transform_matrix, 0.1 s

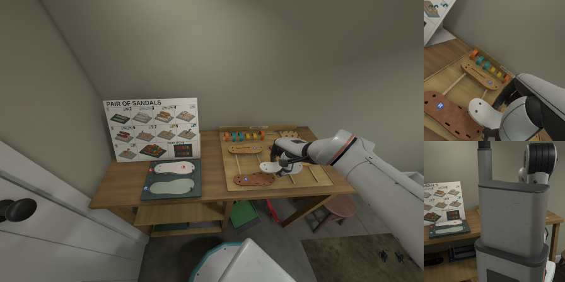R 433 242 890, 1 -1 -100, 69 72 0, 28, tips 21 33 177, 22 100 178, 9 64 89, -14 59 80, -31 60 73. Base. Head 43 46. Camera -1 212 1395, 51 47 -72, 68 -73 0
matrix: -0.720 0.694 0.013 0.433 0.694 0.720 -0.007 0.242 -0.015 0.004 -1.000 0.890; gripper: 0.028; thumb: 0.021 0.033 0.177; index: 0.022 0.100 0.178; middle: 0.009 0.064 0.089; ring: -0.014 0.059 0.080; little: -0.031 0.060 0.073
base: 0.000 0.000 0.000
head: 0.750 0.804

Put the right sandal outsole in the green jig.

matrix: -0.722 0.692 0.008 0.396 0.692 0.722 0.002 0.283 -0.005 0.007 -1.000 0.890; gripper: 0.013; thumb: 0.023 0.058 0.171; index: 0.025 0.076 0.171; little: -0.031 0.060 0.072
